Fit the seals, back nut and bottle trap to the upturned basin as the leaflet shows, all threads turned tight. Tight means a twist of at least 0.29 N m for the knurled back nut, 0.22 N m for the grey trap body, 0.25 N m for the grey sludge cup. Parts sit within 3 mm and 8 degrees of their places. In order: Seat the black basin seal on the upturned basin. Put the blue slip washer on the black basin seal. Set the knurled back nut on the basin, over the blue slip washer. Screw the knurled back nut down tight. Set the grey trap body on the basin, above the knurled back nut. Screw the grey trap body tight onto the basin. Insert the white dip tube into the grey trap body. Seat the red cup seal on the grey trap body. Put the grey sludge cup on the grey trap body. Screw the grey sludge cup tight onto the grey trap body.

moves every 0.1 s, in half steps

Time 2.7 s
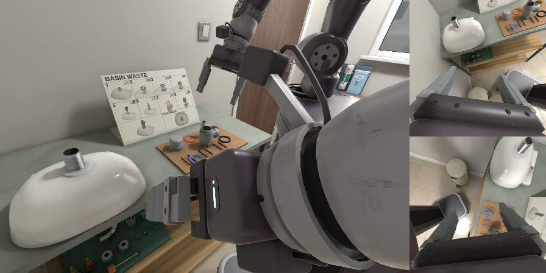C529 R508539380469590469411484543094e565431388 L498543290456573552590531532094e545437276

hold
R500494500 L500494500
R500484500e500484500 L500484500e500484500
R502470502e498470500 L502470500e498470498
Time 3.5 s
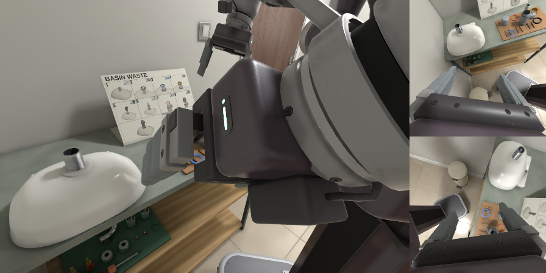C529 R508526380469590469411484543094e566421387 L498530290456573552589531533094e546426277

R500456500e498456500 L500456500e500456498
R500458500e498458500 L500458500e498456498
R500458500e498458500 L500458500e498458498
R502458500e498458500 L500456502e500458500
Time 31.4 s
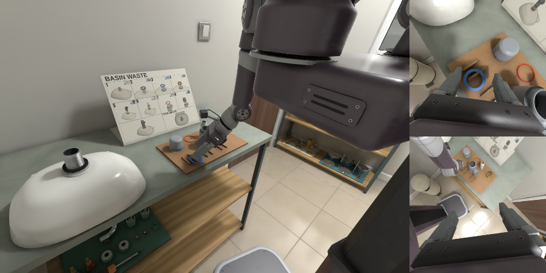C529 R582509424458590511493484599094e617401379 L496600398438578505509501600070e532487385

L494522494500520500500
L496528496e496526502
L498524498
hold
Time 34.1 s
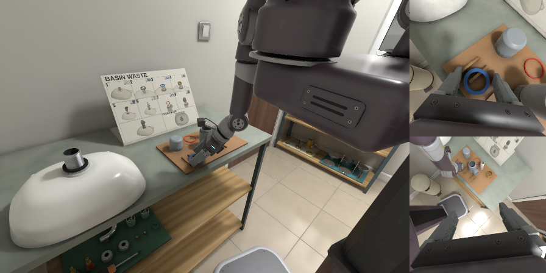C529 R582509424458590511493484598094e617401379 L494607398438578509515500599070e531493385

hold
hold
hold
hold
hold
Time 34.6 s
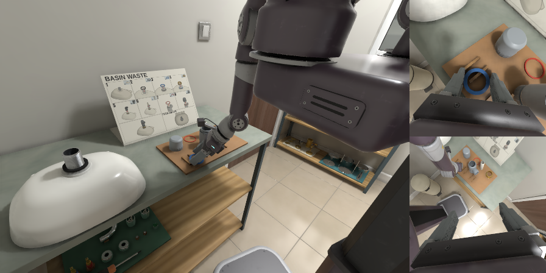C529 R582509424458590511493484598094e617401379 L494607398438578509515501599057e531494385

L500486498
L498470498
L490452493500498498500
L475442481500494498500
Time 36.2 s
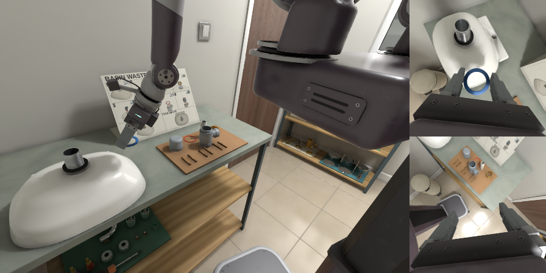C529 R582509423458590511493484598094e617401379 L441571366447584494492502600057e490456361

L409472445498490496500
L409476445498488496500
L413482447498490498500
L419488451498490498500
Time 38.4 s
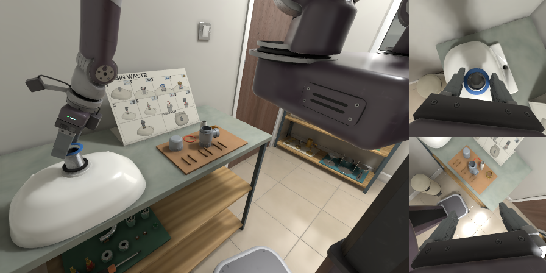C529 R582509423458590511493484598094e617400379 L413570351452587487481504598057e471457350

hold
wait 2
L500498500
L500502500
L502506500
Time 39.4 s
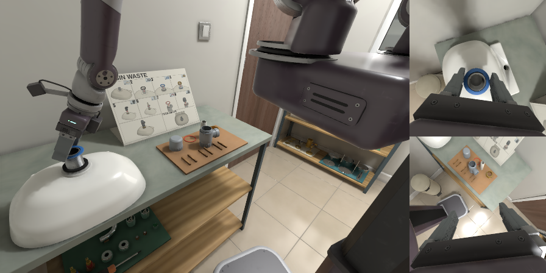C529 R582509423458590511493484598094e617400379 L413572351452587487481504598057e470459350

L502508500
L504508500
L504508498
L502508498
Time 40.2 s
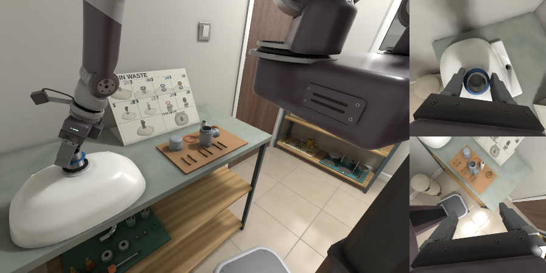C529 R582509423458590511493484598094e617400379 L413577351452587487481504598057e470464350

L502508500
L502508500
L502508498
L504508498
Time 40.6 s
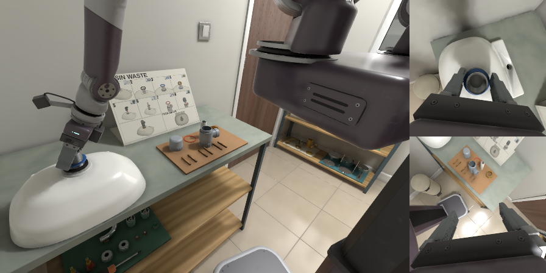C529 R582509423458590511493484598094e617400379 L413579351452587487481504598057e469466350

L502508500
L502506500
L502504500
hold
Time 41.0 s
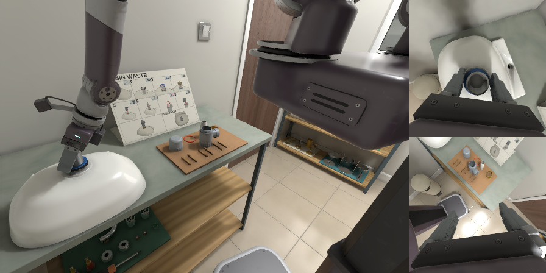C529 R582509423458590511493484598094e617400379 L413581351452587487481504598057e469468350

hold
L502500500500500500513
hold
hold
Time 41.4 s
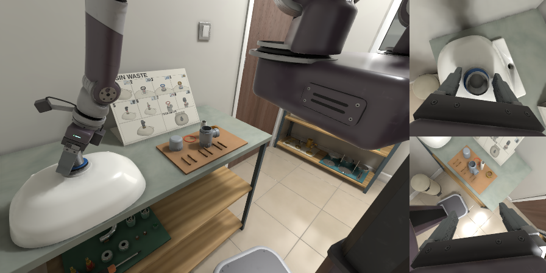C529 R582509423458590511493484598094e617401379 L413581351452587487481504598070e469468350

hold
hold
hold
L502472498
L502448498
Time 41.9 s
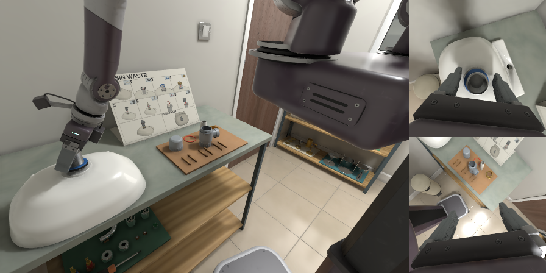C529 R582509423458590511493484598094e617401379 L413577351452586487481504598070e469466350

L502434500
L506434502500496500500
L523448513502482498500
L542466526502466496500
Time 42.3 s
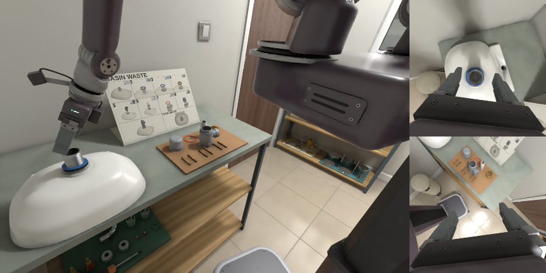C529 R582509423458590511493484598094e617400379 L416566353454587483472503596070e471454351

L556478535502454494500
L565486542504448492500
L569490546504446492500
L573492546506446494497
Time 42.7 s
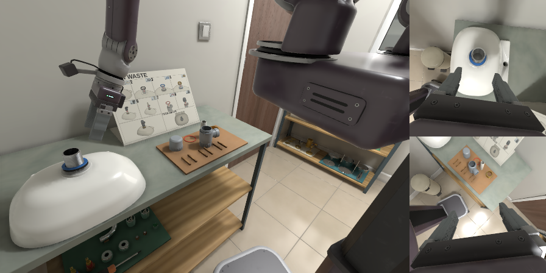C529 R582509424458590511493484598094e617400379 L429563362467589470438503579070e473448363

L573494546506446494500
L571496548506446494500
L571498550508446494500
L571498550508446496500
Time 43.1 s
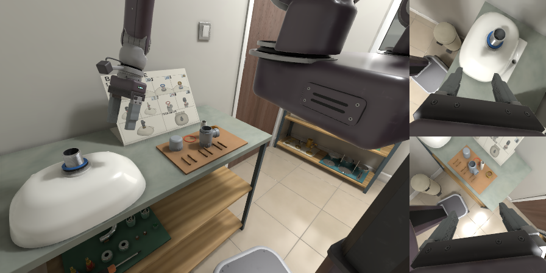C529 R582509424458590511493484598094e617400379 L444562373483592464412502548067e478447373

L571500552508446496500
L569502552510446495500
L569502552510446497500
L567502554508446498500
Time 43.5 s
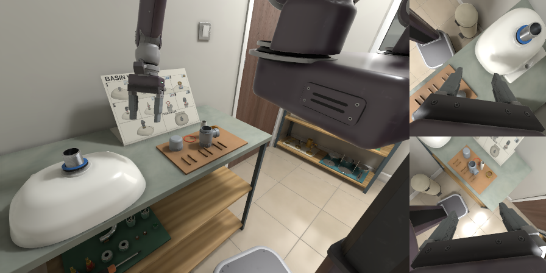C529 R582509424458590511493484598094e617400379 L458562384498594466401502511067e483447380

L567504556510446497500
L567506556510446499500
L563508556508446500500
L563510558508446502500
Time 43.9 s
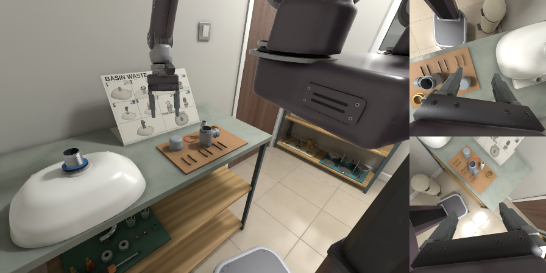C529 R582509424458590511493484598094e617400379 L472564397510596473404501471067e487448385

L563510558510446501500
L561510559510446501500
L559512559508444504500
L559514559506444504500
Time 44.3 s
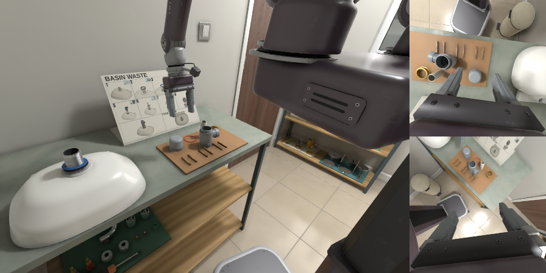C529 R582509424458590511493484598094e617400379 L485567409515597483423501436067e493449390

L558518561506446504500
L556520561506446506500
L554520561506446506500
L552522559506446506500
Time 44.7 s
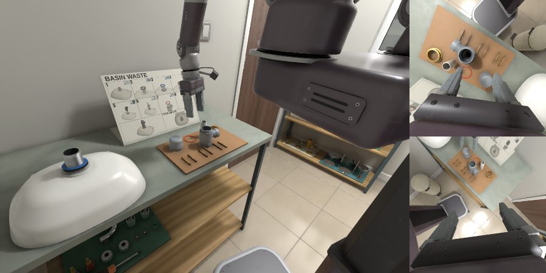C529 R582509424458590511493484598094e617400379 L496571422515599492455500411067e501453396

L550524561506444506500
L548528561504444506500
L546530559502446508500
L544534560502446508500
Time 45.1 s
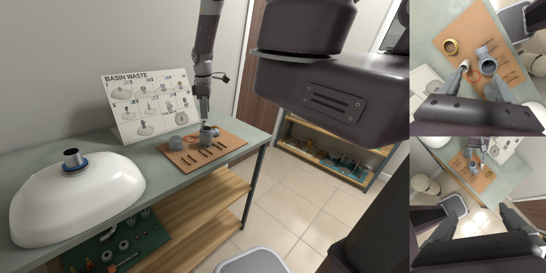C529 R582509424458590511493484598094e617400379 L506578436511599499494500400067e509459402

L540536560502446506500
L537542558500446506500
L533544556500448506500
L529548556500446506500
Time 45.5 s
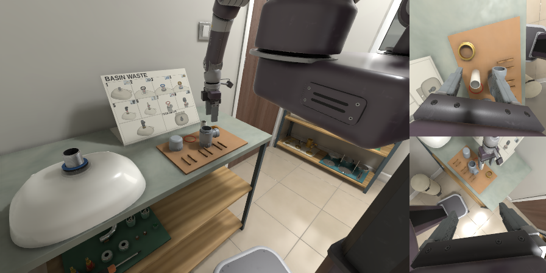C529 R582509424458590511493484598094e617400379 L513587448505600501533500406067e517471407

L525552553498446506500
L519554549498448506500
L512548541498456506500
L508538530498464504500
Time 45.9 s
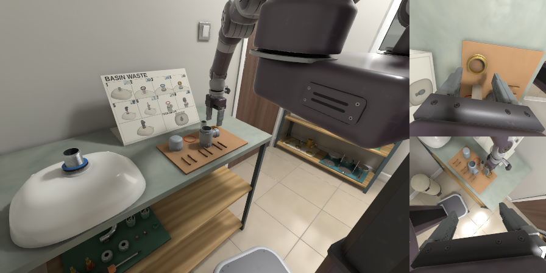C529 R582509424458590511493484598094e617400379 L517598458500600499564499423067e522490409

L503522516500480502500
hold
hold
hold
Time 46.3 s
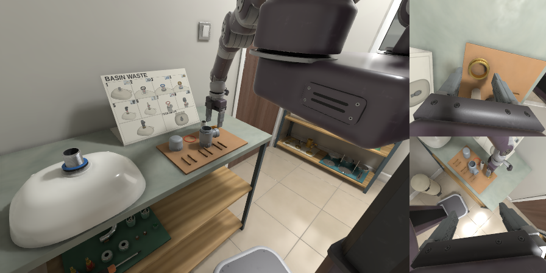C529 R582509424458590511493484598094e617400379 L517600460500600499568500427067e523497408

hold
hold
L500498496
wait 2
L500498498
hold
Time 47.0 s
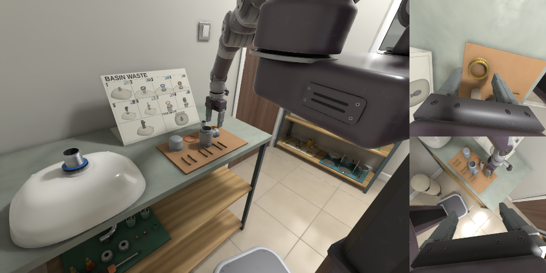C529 R582509424458590511493484599094e617400379 L517600460500600500568500427067e523496408

L500502498
L502516498
L506530498
L506534498e505546490
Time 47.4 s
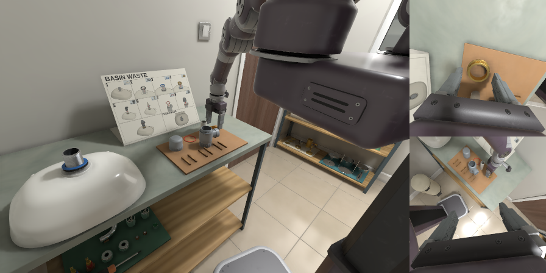C529 R582509424458590511493484599094e617400379 L518604460500600499568499427067e524502407

L502530498e503546488
L500518498
hold
hold
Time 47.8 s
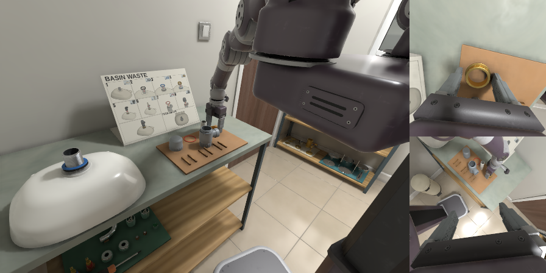C529 R582509424458590511493484598094e618401378 L518608460500600499568500427067e524508405

hold
L500498498502498500477
hold
L500498496500500500500
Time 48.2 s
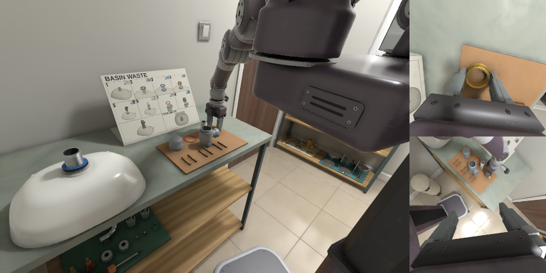C529 R582509424458590511493484599094e617401378 L518608460500600500568500427053e524508405

hold
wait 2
L500484498
L500468498500498500500
L498442496500488500500
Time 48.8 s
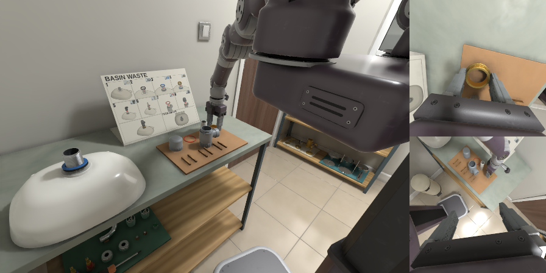C529 R582509424458590511493484599094e617401378 L518606460500600500569500427053e524503407

L491422488500476500500
L481408475500470500500
L468404462498464500500
L455412449498462500500
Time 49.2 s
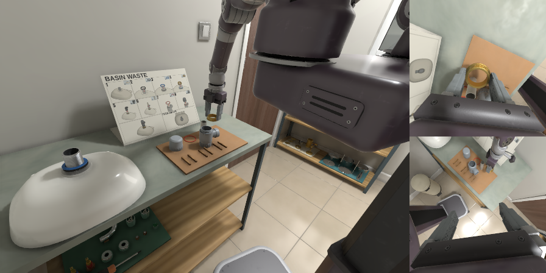C529 R583509424457590511493484599094e618401378 L514588455500600501583501443053e521478409

L444422439498462500500
L438434431498462500500
L434446430498464500500
L430456426498462500500
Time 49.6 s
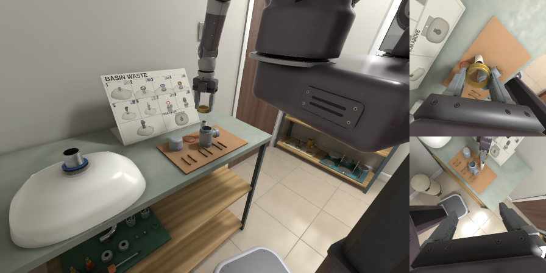C529 R582509424457590511493484599094e617401378 L501574442500600501595501468053e512459403

L429462424498462500500
L427468420500462500500
L427474420498464500500
L427478420498462500500
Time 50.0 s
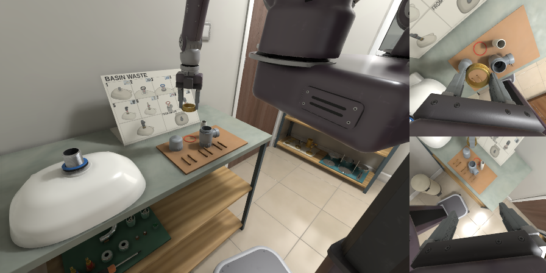C529 R582509424457590511493484599094e617401378 L486567425500600501600500496053e501449394

L425482418500462500500
L425484418500462500500
L423486416498462502500e445482453
L425490418498462502500e447488453
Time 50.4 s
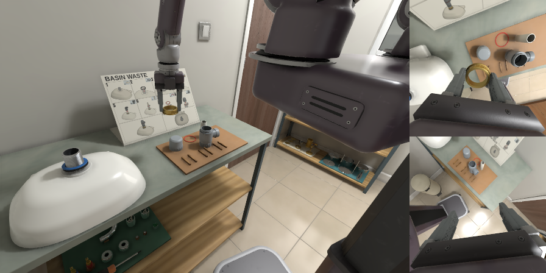C529 R582509424458590511493484599094e617401378 L470564408500600501597500524053e490444383

L425492418498462500500e447494449
L425496416498464500500e449498445
L425496418498464502500e453502447
L423498418500462502500e455506445
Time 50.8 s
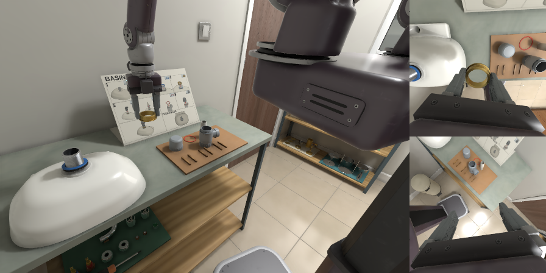C529 R582509424458590511493484599094e617401379 L454563391501600500587499549053e479443372

L423498416500462502500e455510443
L425500416498462502500e457514442
L425502418498462502500e461518444
L425504418498462500500e461522444
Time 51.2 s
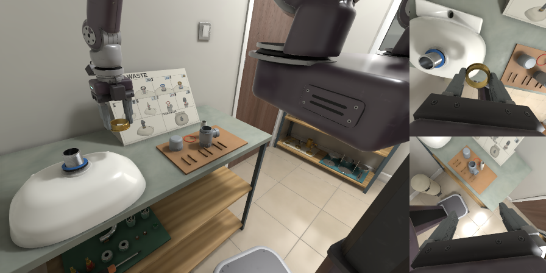C529 R582509423458590511493484599094e617401379 L437564374500600500570499572053e469446359

L427504418500464502500e463524444
L429504420500464502500e467526446
L431504424498466502500e469530450
L444504437498472502500
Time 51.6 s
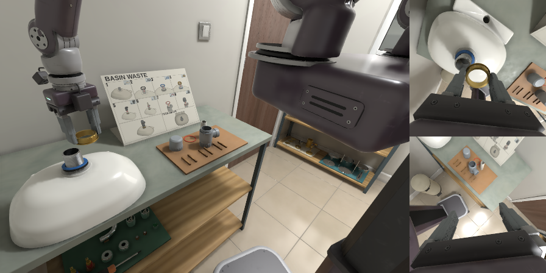C529 R582509423458590511493484598094e617401379 L422565357501600500549499587053e462452347

L459504454500478502500
L478500473
L495498490498496502500
hold
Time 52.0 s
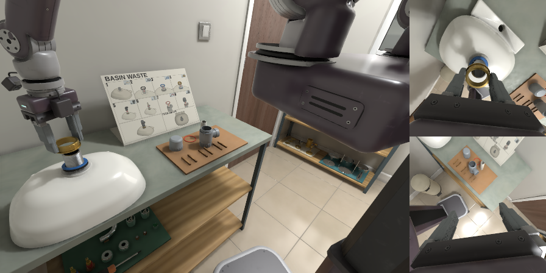C529 R582509423458590511493484598094e617401379 L416566351500600500540500592053e460455343

L502496500500500500500
hold
hold
hold
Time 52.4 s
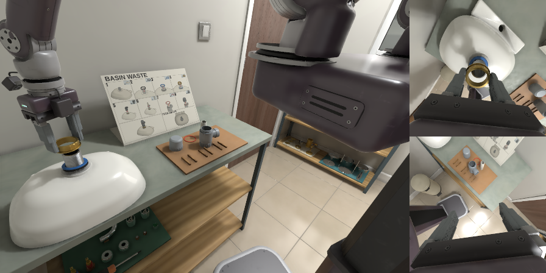C529 R582509423458590511493484598094e617401379 L416566351500600500540500592053e460455343

hold
L504496502
L506496502
hold
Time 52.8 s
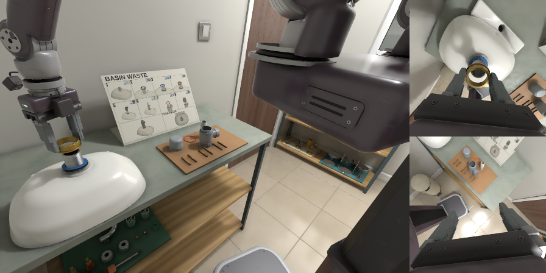C529 R582509423458590511493484598094e617401379 L416566351500600500540500592053e460455344

hold
hold
L500508502
L498516504
L500512504
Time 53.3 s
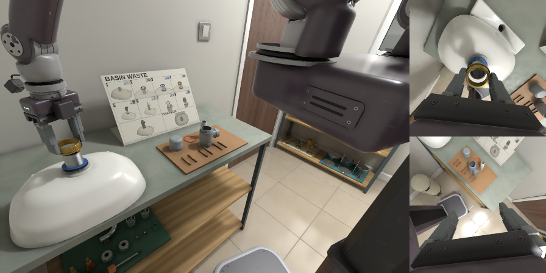C529 R582509423458590511493484598094e617401379 L416568352500600500540500592053e459457344

hold
hold
hold
hold
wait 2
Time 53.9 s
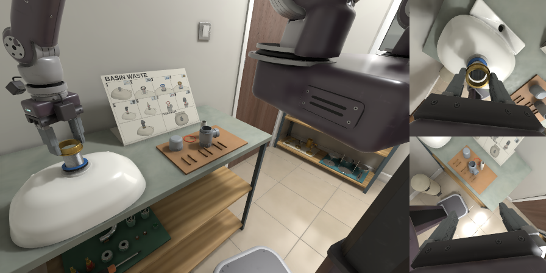C529 R582509423458590511493484598094e617401379 L416569352500600500540500592053e459457344

L500498498
L500502498
L502506498
L502508500
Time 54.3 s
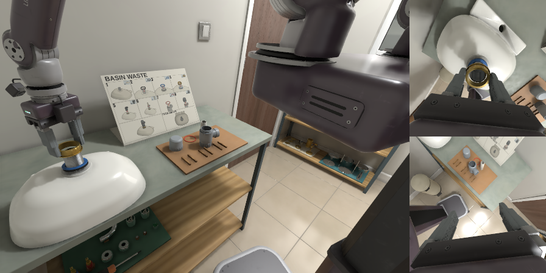C529 R582509423458590511493484598094e617401379 L416570352500600500540500592053e459458344

L502508500
L502508500
L504510500
L502510498
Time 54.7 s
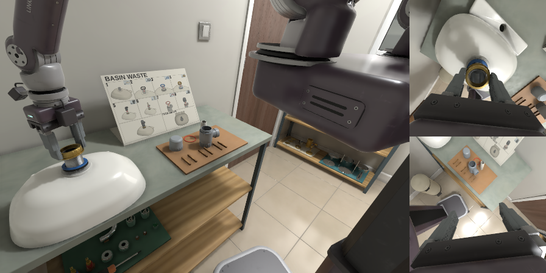C529 R582509423458590511493484598094e617401379 L416573352500600500540500592053e458460344

L500510498
L502496500
hold
hold
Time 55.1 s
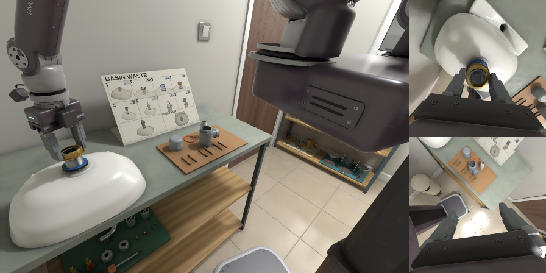C529 R582509423458590511493484598094e617401379 L416573352500600500540500592053e458461344

hold
hold
hold
hold
L500498498502500504500
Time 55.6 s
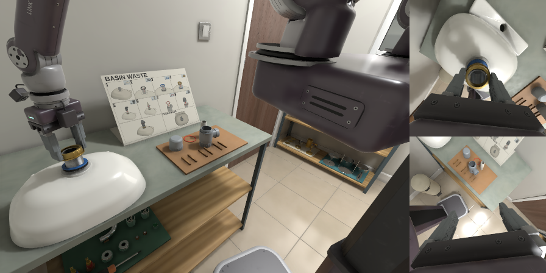C529 R582509423458590511493484598094e617401379 L416573352500600500540500592053e458460344

L500498500505500512500
L498498500505500516500
L498496500505500516500
L498496500507500516500
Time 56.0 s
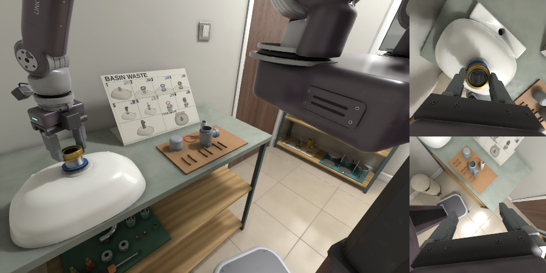C529 R582509423458590511493484598094e617401379 L416573352490599504539501592053e459458343

L498498500505500514500
L498500500503500510500
L498506500
L498508500
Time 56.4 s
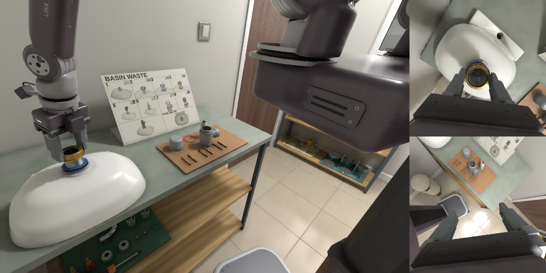C529 R582509423458590511493484598094e617401379 L416574352483598506539501592053e460457343

L498508500500500502500
L498508500
L498510500
L498508500
